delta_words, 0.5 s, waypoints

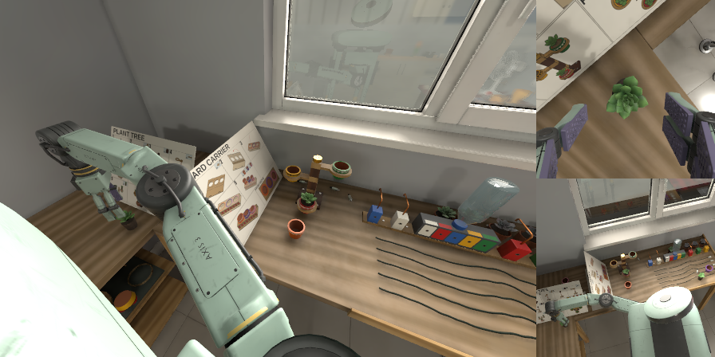R -500 459 416, 1 100 0, 47 0 -88, 80. Base. Camera 573, 0 64 77, 100 0 0

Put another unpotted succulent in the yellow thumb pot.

R right 1 down 54 near 1 B500500500
